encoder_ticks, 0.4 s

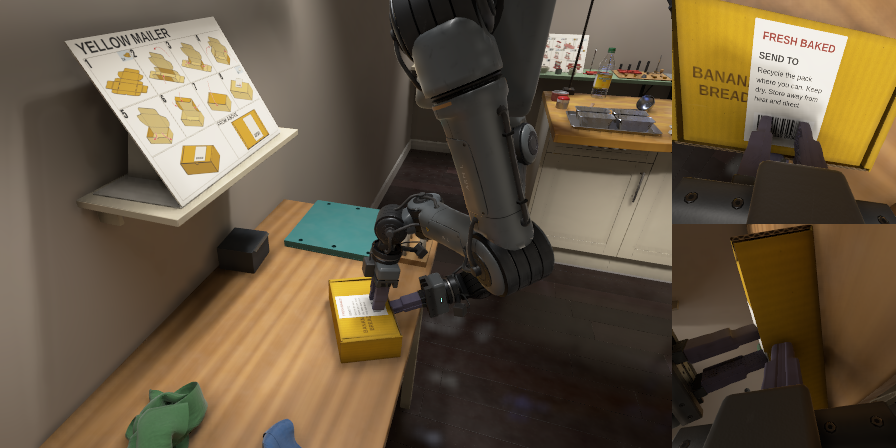R joints -23 2 -71 46 57 36 117, 107 37 869, 84 47 -26, -23 -13 -97, 0. L joints -27 7 -53 100 62 -63 20, 148 60 896, 10 5 -99, 49 -87 0, 26. Torso joints 765. Base. Camera -51 826 1569, 32 -80 -51, -93 -37 0
1782,2073,1238,2566,2699,2458,3380,0,1744,2125,1450,3186,2757,1327,2275,26,765,0,0,2048

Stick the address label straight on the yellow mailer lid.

1784,2073,1236,2568,2698,2455,3378,0,1740,2125,1450,3188,2753,1325,2277,26,764,0,0,2048
